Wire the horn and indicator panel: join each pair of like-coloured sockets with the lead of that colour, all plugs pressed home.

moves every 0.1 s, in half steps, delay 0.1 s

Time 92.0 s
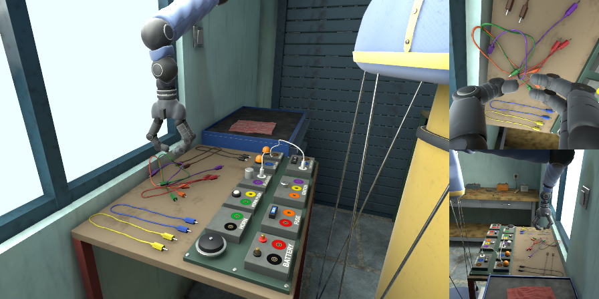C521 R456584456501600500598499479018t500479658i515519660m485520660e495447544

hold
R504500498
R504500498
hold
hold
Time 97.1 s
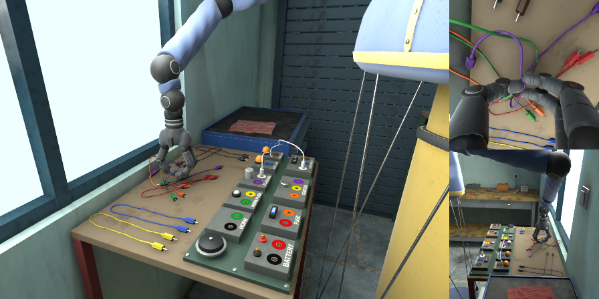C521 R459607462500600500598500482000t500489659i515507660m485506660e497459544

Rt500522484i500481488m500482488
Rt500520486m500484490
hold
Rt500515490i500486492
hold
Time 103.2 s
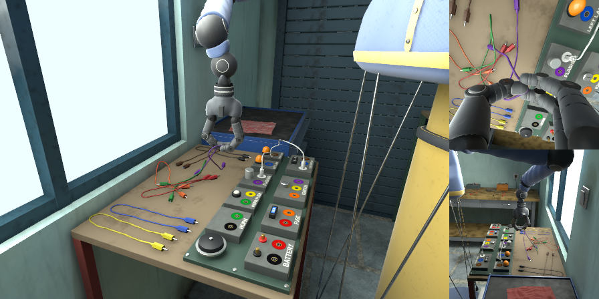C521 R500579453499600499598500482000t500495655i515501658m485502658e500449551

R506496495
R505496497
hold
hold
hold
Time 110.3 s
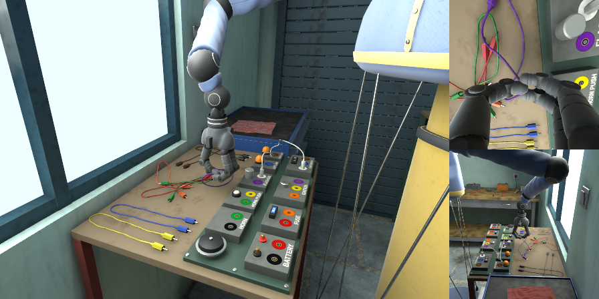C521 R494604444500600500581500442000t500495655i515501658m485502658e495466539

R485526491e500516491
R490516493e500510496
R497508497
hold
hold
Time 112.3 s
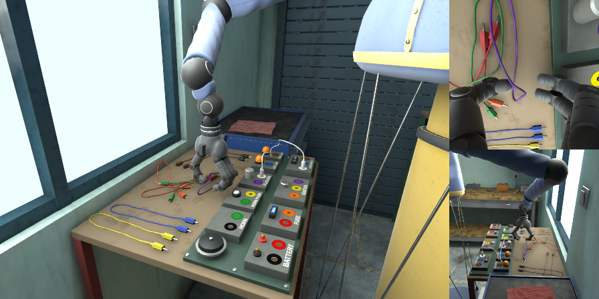C521 R490606443500600500581500442040t500468659i515531660m485531660e495466538

R503458497
R501448497
R502440499e498464510
R502440499e497462508
R504464498
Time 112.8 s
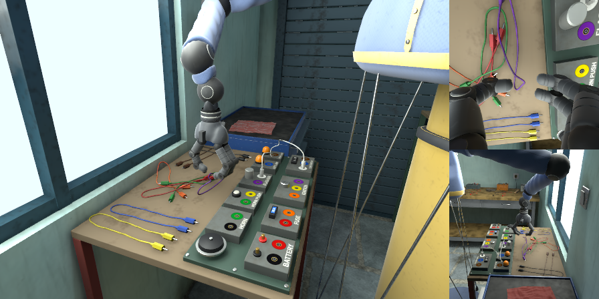C521 R490593443500600500581500442040t500468659i515531660m485531660e494457540

R501488497
hold
R502498499
R504496498t500504500i500496500m500496500
R504484500t500511500i500489500m500489500
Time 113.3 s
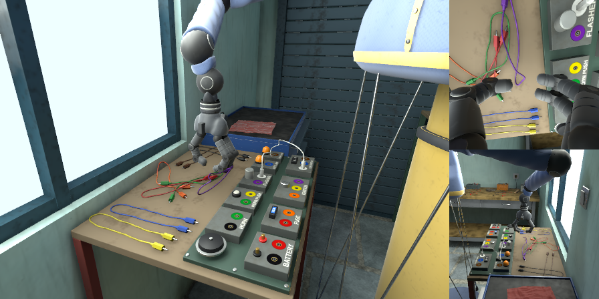C521 R490590443500600500581500442040t500468659i515531660m485531660e494456540

R503472507502500499500t500505498i500496499m500496499
R505464531510498489500t500500499i500498500m500498500
R510464555520498476500t500501500i500496500m500496500e486460489
R512484574527498463500t500501501e468448460
R514508584533496456500t500503500e452450425
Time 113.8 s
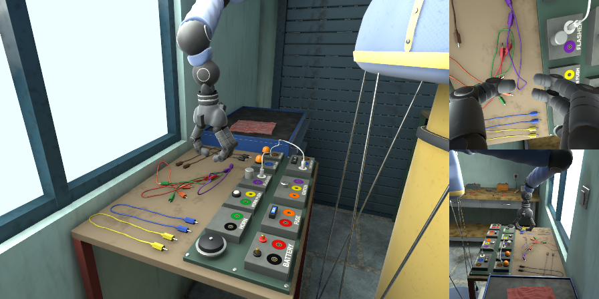C521 R492583452512599509582495443026t500475658i515523660m485523660e491447538

R514526586536494455500t500501500i500499500m500499500e448468407
R515540585534496455500t500509496i500493497m500493497e449490394
R519554584532496459500t500502500i500499500m500499500e457524398
R521564578527496463500t500504499i500496499m500496499e474558415
R524570562519498474500t500498502i500502502m500502502e488572441
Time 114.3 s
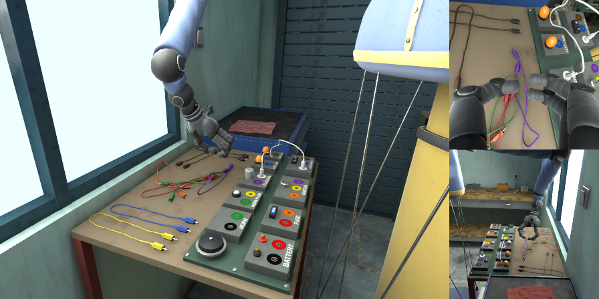C521 R497594477548580537579479442015t500480657i515517659m485517659e480449515

R523564540509498487500i500502501m500502501e498562461
R518544520506498495500
R508516503
R505506497
R504502498
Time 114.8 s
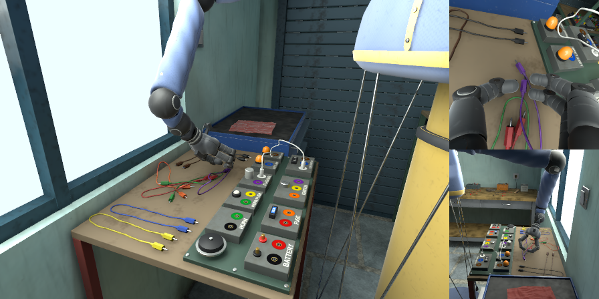C521 R501606485555571543577476441018t500479658i515519660m485519660e480458509

hold
hold
hold
R502486499500498500500
R502476499498492501500
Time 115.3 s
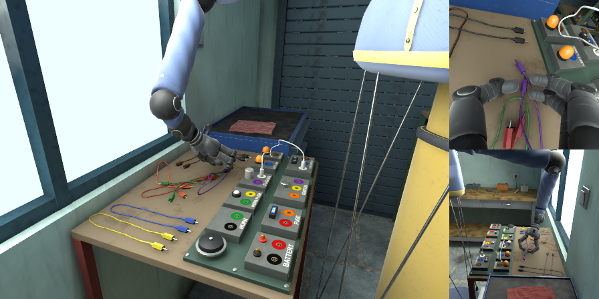C521 R501606485555571543578476442018t500479658i515519660m485519660e480458509

R506474508499472503500
R513478518499452503500
R519486522501444502500
R523498525502442499500e485494454
R523514525502446499500e489512452
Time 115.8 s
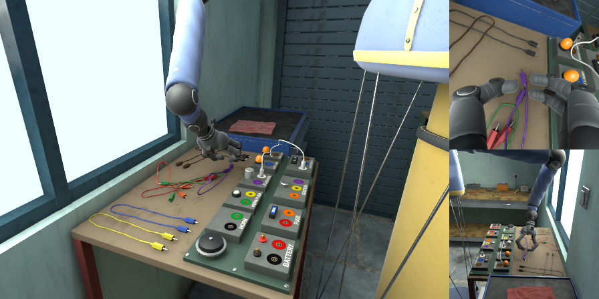C521 R504602490532573561595476479018t500479658i515519660m485519660e477453502

R523524522502454499500e493522457
R518520516502474499500
R510512507
R505504502
R504500498
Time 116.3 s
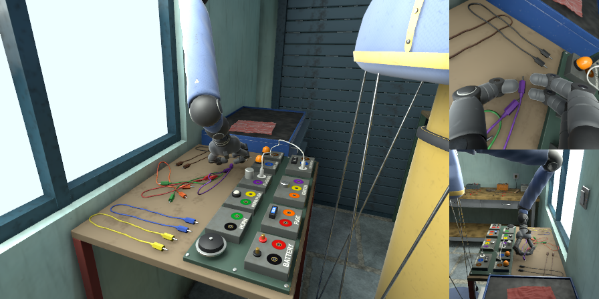C521 R507607495518572567597476500018t500479658i515519660m485519660e476457496

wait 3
R502498499
hold
R502498499
hold
hold
R498504496500496500500
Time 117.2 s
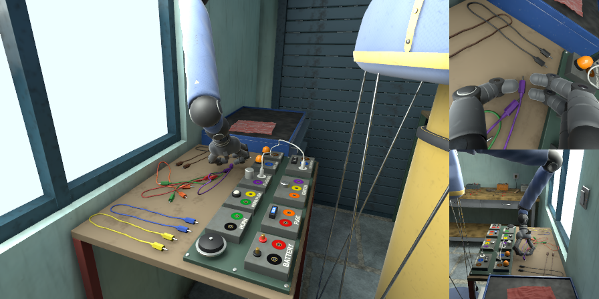C521 R507607494518572567597476499018t500479658i515519660m485519660e476457496

R497510495500492500500
R501512497
R504512500
R505512502
R505510502
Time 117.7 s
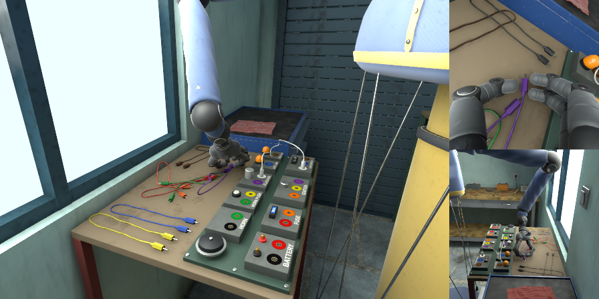C521 R507611494516572568597476503018t500479658i515519660m485519660e476459494

R504506500
R504500498
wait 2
Rt500506500i500495500m500495500
hold
Ri500495500
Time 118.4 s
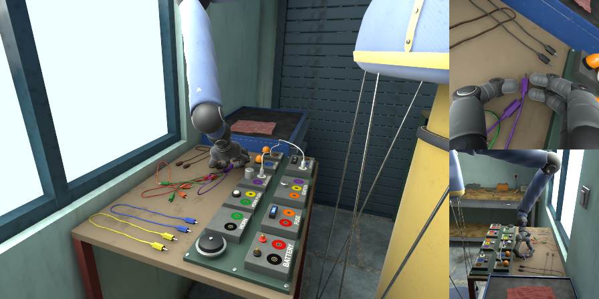C521 R507612495516572567597476503014t500482658i515517660m485519660e477461495

Rt500503500i500495500m500495500
Rt500503500i500495500m500495500
Rt500503500i500495500m500495500
R501500497501500502500t500504500i500495500m500495500
Rt500504500i500496500m500494500
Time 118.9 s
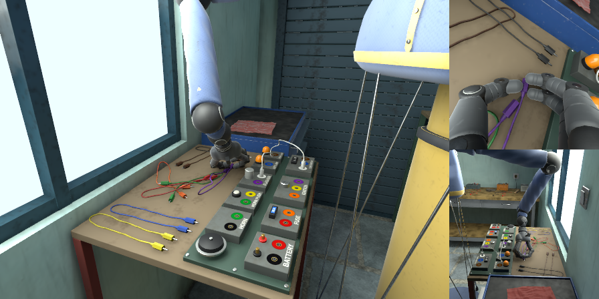C521 R507612494516572567597475503004t500487659i515510660m485517660e477460495

Rt500501500m500497499
R500502500t500506495i500495497m500492496
Rt500514489i500490493m500486492
Rt500519485i500486490m500480489
hold
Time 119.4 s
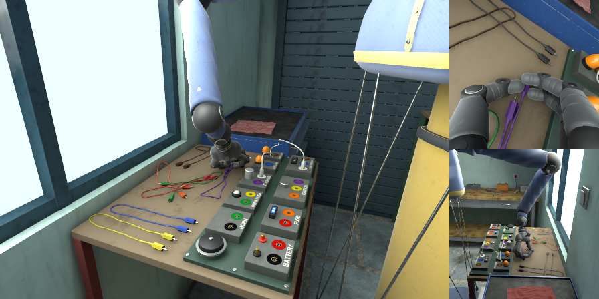C521 R507612494516572567597476503000t500490657i515502656m485518661e477460495

Rt500518487i500490494m500477488
Rt500518488
hold
hold
R504486498
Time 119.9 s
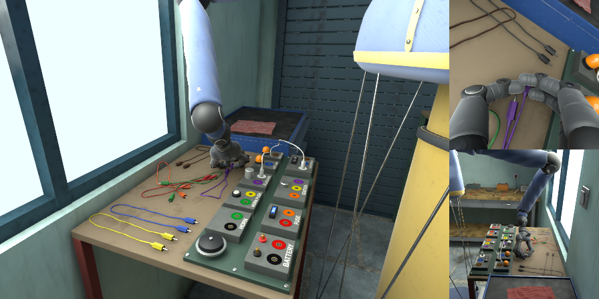C521 R507612494516572567597476503000t500490657i515500656m485518661e477460495

R507468497
R516442488495502498500t500517488i500491494
R524422480485504496500t500514491i500493496m500479489e500426553
R531426477472508493500t500511494i500496498m500482491e508404580
R539442475463514491500e528414617
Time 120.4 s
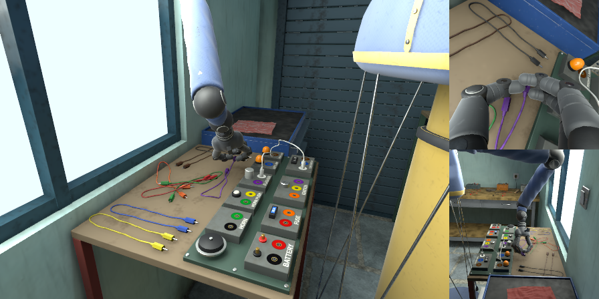C521 R511599491518577561597474504000t500490658i515500657m485518661e477445506

R541452474458514491500t500515490i500494495m500480489e547432644
R538464473456514492500t500517488i500492494m500479488e561452646
R540470473456514492500t500519487i500490493m500477487
R539474471456514492500t500519486m500476486
R543482469455514494500t500520486i500489492m500475485
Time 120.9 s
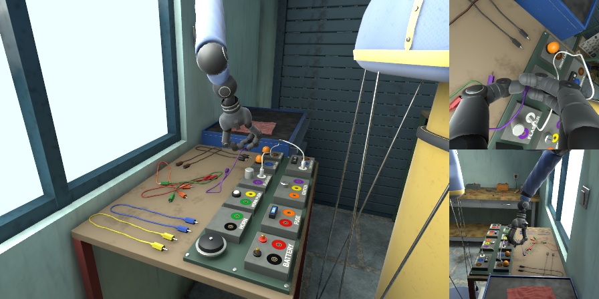C521 R521589484530592525595468503000t500490659i515500657m485518662e492432542

R543482469454516497500
R546484466454516501500
R549486464456516505500
R551490463455516508500
R554494460455516512500
